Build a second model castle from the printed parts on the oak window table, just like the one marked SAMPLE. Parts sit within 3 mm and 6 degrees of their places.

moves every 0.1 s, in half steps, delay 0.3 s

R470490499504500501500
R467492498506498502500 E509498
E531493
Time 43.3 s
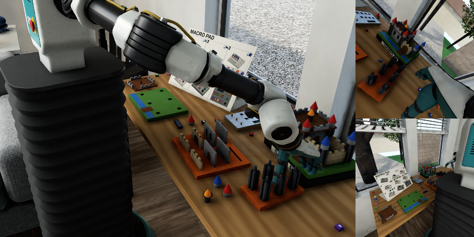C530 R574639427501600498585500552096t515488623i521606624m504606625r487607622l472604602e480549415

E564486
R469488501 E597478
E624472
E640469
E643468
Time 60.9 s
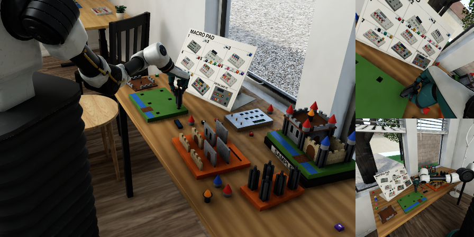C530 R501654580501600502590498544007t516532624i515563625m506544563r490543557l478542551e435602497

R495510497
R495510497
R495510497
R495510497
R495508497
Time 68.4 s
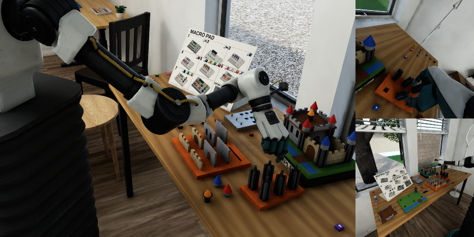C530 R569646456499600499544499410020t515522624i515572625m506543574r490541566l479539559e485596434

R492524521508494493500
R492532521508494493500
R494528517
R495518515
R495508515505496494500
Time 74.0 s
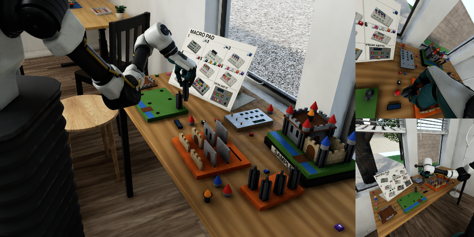C530 R508633555500600501599500484007t516530624i516560625m507545563r490543556l478542551e451608484

R442516549501476501500
R430522560501472501500
R427524565503470500500
R426526567501468499500
R427526565500468500500
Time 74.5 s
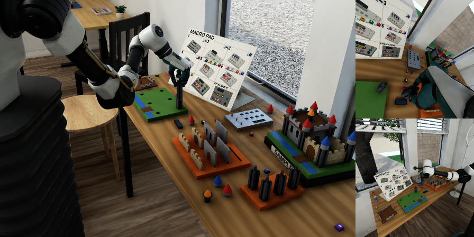C530 R500636563498600502600502496007t516530624i516560625m507545563r490543556l478542551e446610487

R426526567501468501500
R426526564501468501500
R427524563503468500500
R434526556503470500500
R446528545503476500500
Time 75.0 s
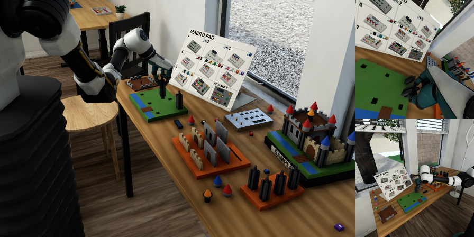C530 R482643580497600502597502523007t516530624i516560625m507545563r490543556l478542551e431610496

R465532527501486501500
R480534513
R490524501
Rt502516494
R496500496501498499500
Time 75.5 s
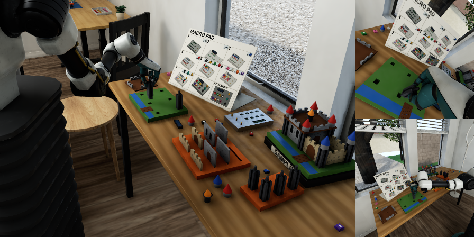C530 R470650592496600502591503542007t516530624i516560625m507545563r490543556l478542551e422608501

hold
hold
R496500498
R494504500500498494500
R492508500t501510497i501489496
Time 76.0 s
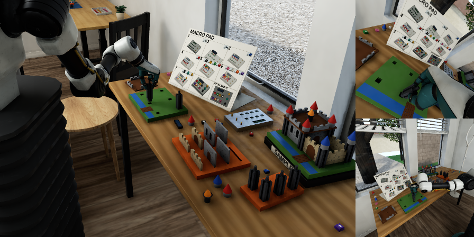C530 R469652592496600502590503542007t516531624i516560625m507545563r490543556l478542551e422608501

R492512497500498497500t501506499i501493498
R494510497
R497510497m500500501
R497510497r499500501
R497510497
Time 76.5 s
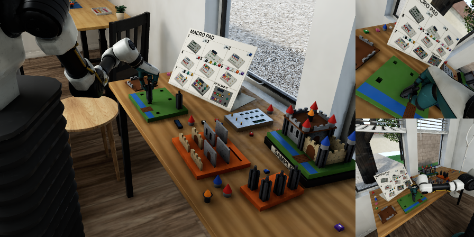C530 R469654593498600502590500543008t516530624i516561625m507545563r490543556l478542551e421608501

R494508497
R494508497
R494510497
R497512497
R497510497
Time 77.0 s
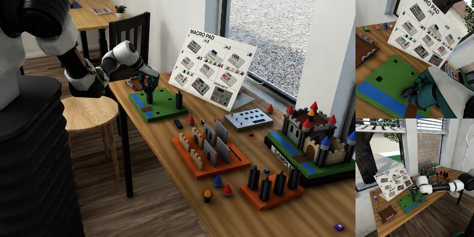C530 R469657593498600502590500543008t516529624i516561626m507545563r489543557l478542551e421608501

R494508497
R494506497
R494506497t501508498
Rt501510497i501490497r500500499
Rt501512497i501489496
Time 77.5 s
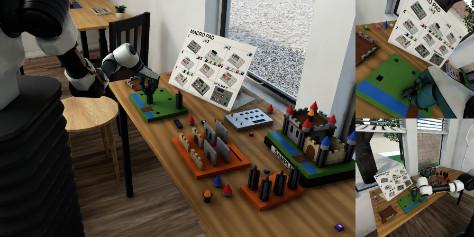C530 R469659593499600502590500543008t516530624i516561626m507545563r489543557l478542551e421608501

Rt501513497i502487496m500500499
R497500497t501515496i502486495
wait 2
R496500496
R496498496
hold
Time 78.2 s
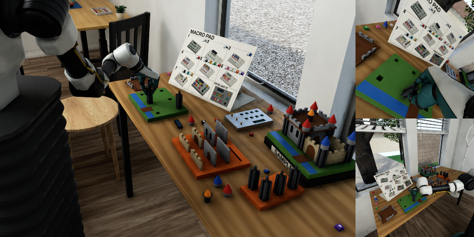C530 R469659593498600502590500543007t516530624i516560625m507545562r490543556l478542551e421608501

R497500497
hold
Rt501514496
Rt501507498i501494498
Rt500499500i500501500
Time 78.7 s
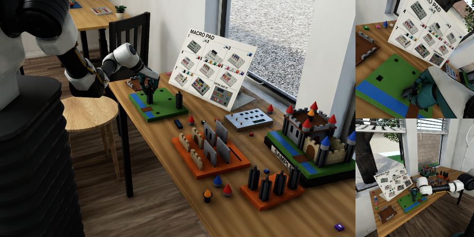C530 R469659593498600502590501543007t516530624i516560625m507545562r490543556l478542551e421608501

Rt500498500i500502500
Rt500496500i500504500
Rt500492500i500510500m500499503r500499502l500499501
Rt499492500m500499504r500497504l500499503
Rt499496500m500500506r500498506
R494498497t499500500i499501500m499500506r500500504l501499505
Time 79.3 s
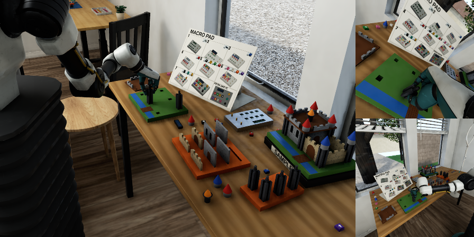C530 R469659593498600502590500543013t516527624i516564625m507545562r490543556l478542551e421608501

R494486497m499500506r500500503
R493466496m500499505r500500502l500500503
R497450491m500500502r500500502l500500502
R508444485500504500500m500500502r500500502
R529458467499514499500r500500502
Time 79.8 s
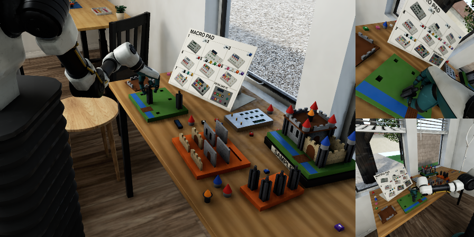C530 R469657593498600502590500543021t515522624i515572625m506544571r490541563l478540557e421608501

R550482445499526499500l501500501
R566502427499534499500
R572508422500536500500
R575508422497536500500l500499501
R575508422497536500500
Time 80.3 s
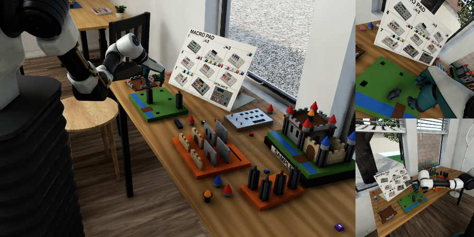C530 R477648585499600502595500531020t515522624i515572625m506543574r490541565l479540559e424610498

R573506423499536499500
R569506424499536499500
R557504435499530499500
R544504448497522500500
R524502470499512499500
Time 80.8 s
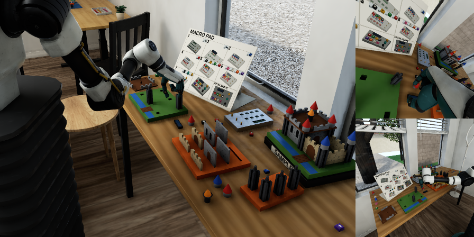C530 R497650565500600502600500499020t515522624i515572625m506543574r490541566l478539560e438612488

R507500488500506500500
hold
hold
R496500498499498499500
hold
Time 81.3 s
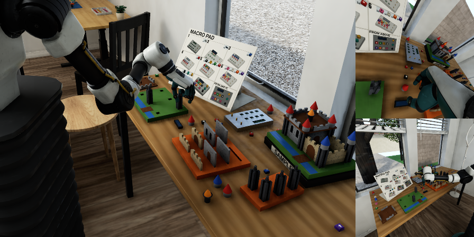C530 R506651557499600502599501484020t515522624i515572625m506543574r490541566l478539560e446612483

B499498495
B497491482
B494483465
B492477451
B489472441
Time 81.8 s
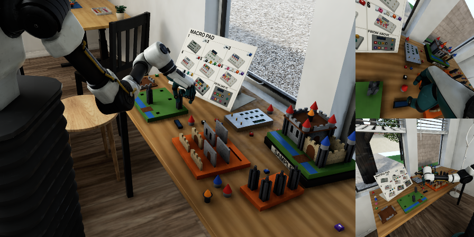C530 R507651555500600501599500484020t515522624i515572625m506543574r490541566l478539560e446612482

B488469434
B488469434
R490496500 B489472440
B491478451
B494484466
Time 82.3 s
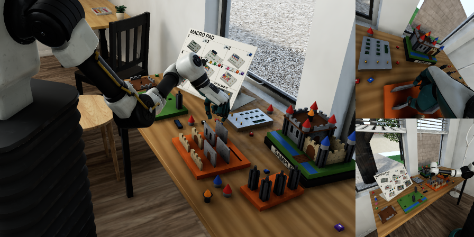C530 R539652517500600501593501464020t515522624i515572625m506543574r490541566l478539560e462612461

B498492483
hold
hold
hold
hold
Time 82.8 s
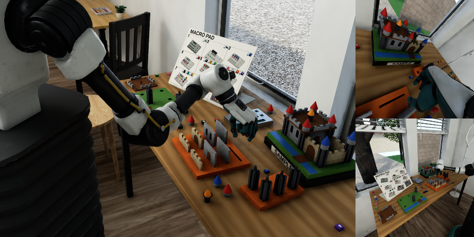C530 R554651490500600502588501452020t515522624i515572625m506543574r490541566l478539560e472612442

hold
hold
hold
hold
R506492474500510500500
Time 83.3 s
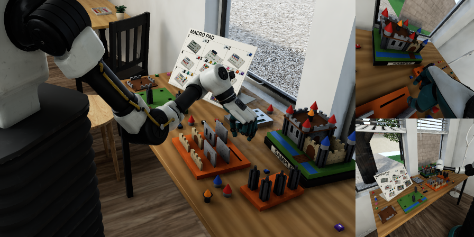C530 R553651490500600501588501452020t515522624i515572625m506543574r490541566l478539560e472612442

R519486445500520500500
R533480418500528500500
R537480405498534499500
R540476399498536499500
R540474399498538499500
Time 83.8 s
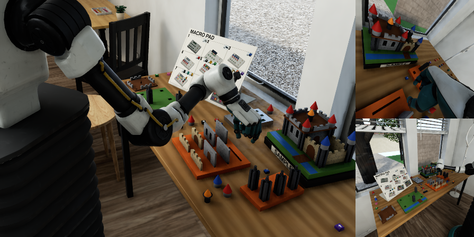C530 R556649484500600501583501444020t515522624i515572625m506543574r490541566l478539560e474611439

R540474399498538499500
R541474397498538499500
R537476406500536500500
R530482423500534500500
R518502446501522498500
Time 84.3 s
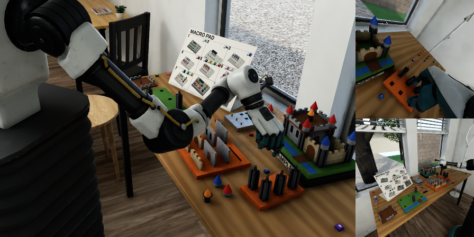C530 R568644459501600500561500421020t515522624i515572625m506543574r490541566l478539560e486604424

R507516472
R498512490
hold
R494492504
hold
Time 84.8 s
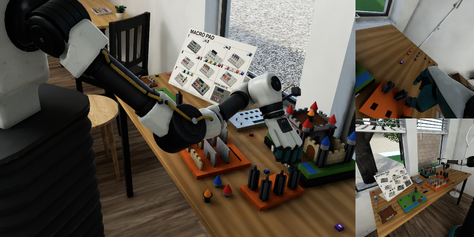C530 R575645444500600500544500410020t515522624i515572625m506543574r490541566l478539560e493598417

hold
hold
hold
R495488504
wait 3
R493506510504498497500
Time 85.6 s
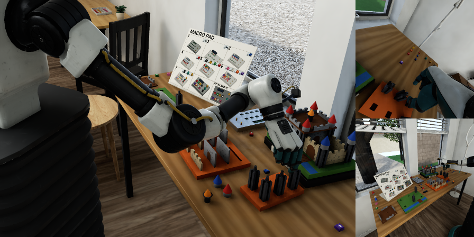C530 R575645444500600499544499410020t515522624i515572625m506543574r490541566l478539560e493598417

R495522515504496497500
R494532517
R494532512505496496500
R493526510
R495518506
R495510509
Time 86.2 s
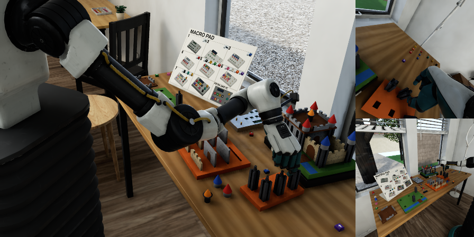C530 R575651445500600500545500411020t515522624i515572625m506543574r490541566l478539560e491600421

R496504512
hold
R498486513
hold
hold
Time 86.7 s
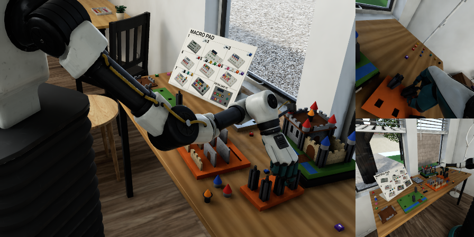C530 R575659445500600500546500411020t515522624i515572625m506543574r490541566l478539560e489602424

hold
Rt500504500i500494500
hold
Rt500504500i500494500
Rt500504500i501494500
Ri501494500
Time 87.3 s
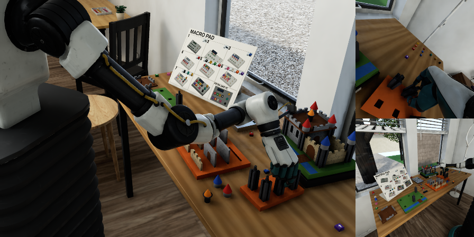C530 R575660445500600500545500411017t515524624i515569626m506543574r490541566l478539560e489602424

Rt500503500i501494500
Rt500504500
Rt500503499i500496498
Rt501509498i501491497m500500498r500500498l501501498
Rt501514496i502485495m500500497r500500497
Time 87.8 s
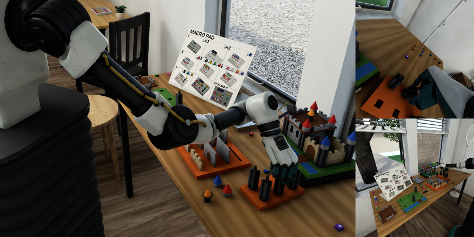C530 R575660445500600500545500411009t515528624i516561626m506543574r490541566l478539560e489602424

R495470513t502516495m500500497l501500497
R495448511t502517495i503485495m500500497r500500497l501500497
R496428507505498496500m500500497r500500497
R495418504i502484494m500500497l500500498
R494418508504498497500t501514496i501486495m500500497r500501497l500500498
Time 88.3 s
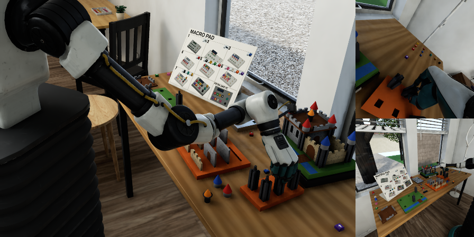C530 R575658445500600500545500411007t515530624i516560625m506544571r490541563l479539557e489602424

R491416509t501512497i501488496m500500497l500500498
R483426516501496498500t501514496i502486495m500500497r500501497l500501498
R474444525500490500500t501509498i501491497m500500497r500501497l500501498
R469462534500480500500t501511497i502489496m500500497
R469478534503470499500t501508498i501492498m500501498l500501499
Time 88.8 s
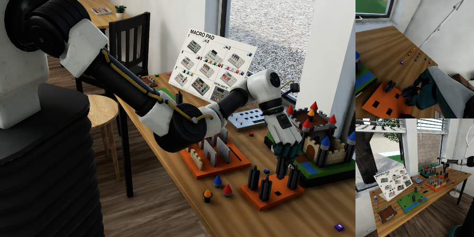C530 R575640446500600500546500411007t515530624i516560625m506544566r490541559l479540554e493597417

R467492535500464500500r500501499
R461500541500462500500t501509498
R456502552500460500500t501508498r500501500
R455502553502460501500
R455502553502462501500
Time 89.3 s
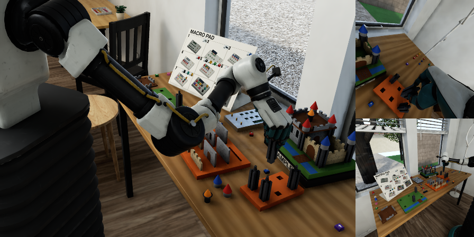C530 R568634455500600500565500424008t515529624i515560626m507545563r490543556l478541551e492598415

R454502555500462500500
R452502554500460500500
R455502553500460500500
R455502553500460500500
R454502555500462500500
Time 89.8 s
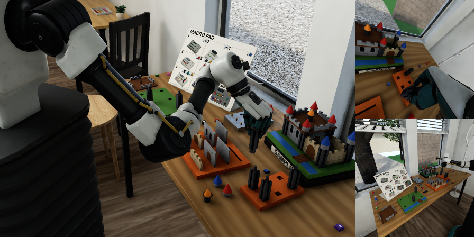C530 R557634469500600500587500451008t515529624i515560626m507545563r490543556l478541551e485605417

R454502555500462500500
R454504555500460500500
R454502555501460498500
R454502555503460499500
R454502555502460501500
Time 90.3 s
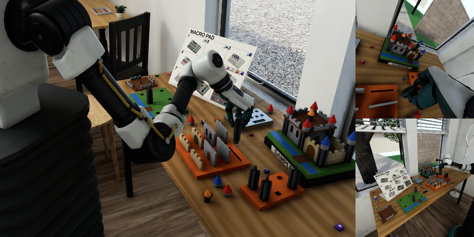C530 R546635483500600500599500483008t515529624i515560626m507545563r490543556l478541551e476612422

R453502557500460500500
R454502555500460500500
R453502557500460500500
R453504557500460500500
R451504556500460500500
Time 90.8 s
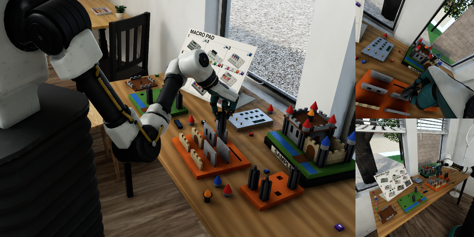C530 R536635497500600500598500518008t515529624i515560626m507545563r490543556l478541551e467617429

R452504554500460500500
R454502555502460501500
R454502555502462501500
R453502557500462500500
R453502557501460498500
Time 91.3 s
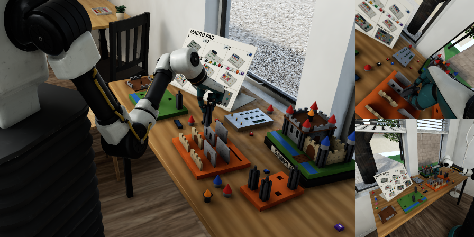C530 R525636511500600500586501551008t515529624i515560626m507545563r490543556l478541551e459619437

R453502557501460498500
R452502554500460500500
R452502554502460501500
R454502555502460501500
R454502555500462500500i502491497
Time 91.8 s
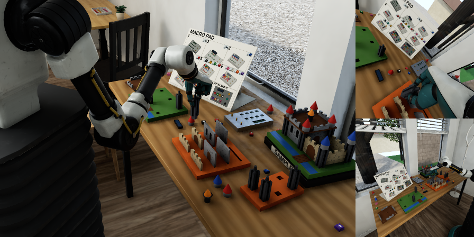C530 R514636525500600500564500577008t515529624i515560626m507545563r490543556l478541551e452619446

R454502555500462500500
R451504556500460500500t501509498i501490497
R452502554501460498500i501491497
R452502554503460499500t501508498i501492497
R452502554502460501500
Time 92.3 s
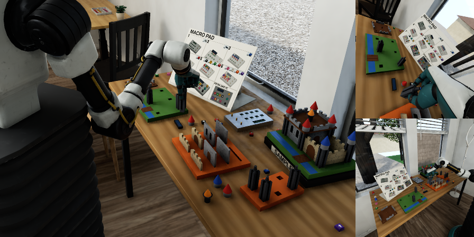C530 R503636539499600500534501594008t515529624i516560626m507545563r490543556l478541551e448616456

R455502553500462500500t501509498i501491497
R455502553500462500500t501511497i501490497
R452502554500460500500i502489497
R454502551500460500500t502513497i502487496
R459502544502460501500t502515496i503485495l500501499
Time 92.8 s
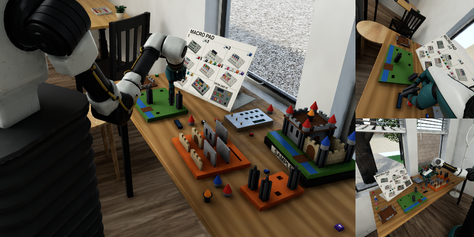C530 R493637554499600500499500600008t515529624i516560625m507545563r490543556l478541551e447611466

R466504536503462499500t502516495i503484494
R471508530501466498500t502517495i503483494
R470528527500476500500
R470554527500488500500t501511497i500488496m500500499
R475568519t502513496i501486495
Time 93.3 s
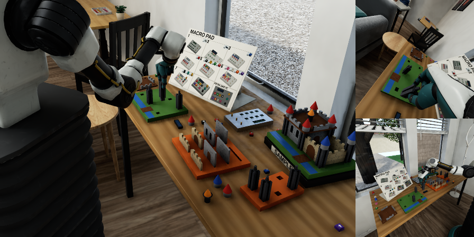C530 R484638565500600500466500594007t515530624i517560626m507545563r490543556l478542551e448602477

R485562508t502515495i502484494
R493544496t502517495i503483494
hold
R494504495t501511497i501488496r499500499
Rt501507499i500492498
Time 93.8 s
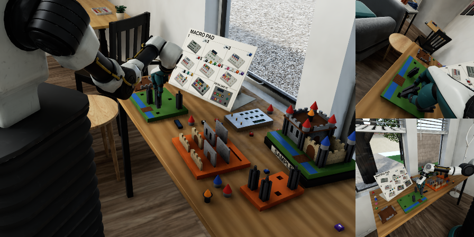C530 R479651571499600499458501591007t515530624i516560626m507545562r490543556l478542551e448598482

Rm500500501
Rr500500501l501499501
R490502497501498498500
R488506496
R488510496501498498500
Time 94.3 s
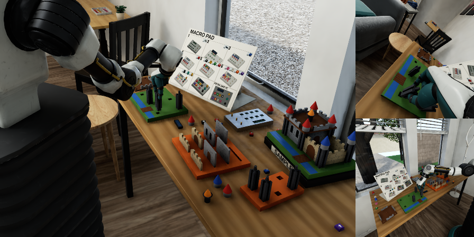C530 R479652571499600499458500591008t515529625i515560626m507545563r489543556l478542551e448598481

R491510495
R494510495
R494512495
R496512495
R493510496
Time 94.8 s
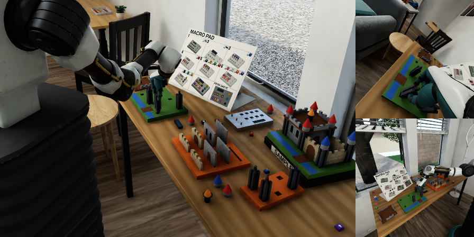C530 R478654571500600500458500591008t515529625i515560626m507545563r490543557l478541551e447598481

R495510497
R493512496
R494510495
R494510495
R494512495
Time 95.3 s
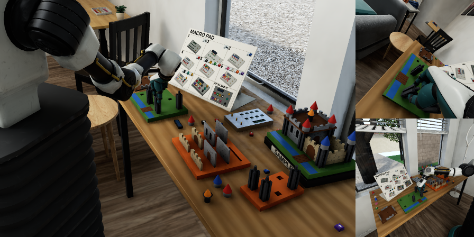C530 R478657571500600500458500591008t515529625i515560626m507545563r490543557l478541551e448598481

R494510495
hold
Rt501510497i502490497
Rt501512497i502489496r500500499
Rt501513496i502487495
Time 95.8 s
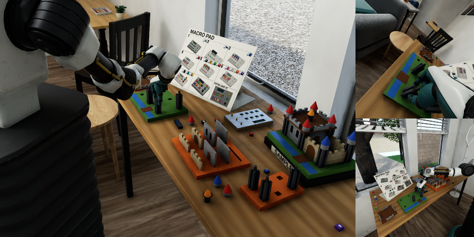C530 R479659571500600500458500591008t515529625i515560626m507545563r490543557l478541551e448598481

Rt501515496i502486495
R494498495t501516495i502485495
Rl500501499
R496500495
hold
R494500495t501509498i502490497
Rt500501500i500498500
Rt500498500i500502500
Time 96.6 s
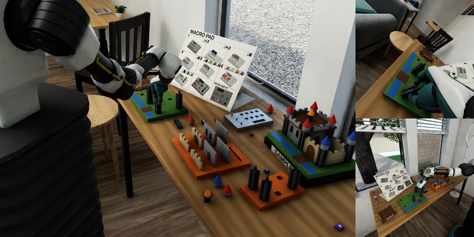C530 R479659571500600500458500591007t515530624i515560626m507545563r490543556l478542551e448598481

Rt500496500i499504500
Rt500493499i499510499m500500502r500499502l500499501
Rt500491500i500512499m500501504l501498505
Rt500496500i500507499m500500505r500498506l500499503
Ri500502500m500499508r500499504l501498505
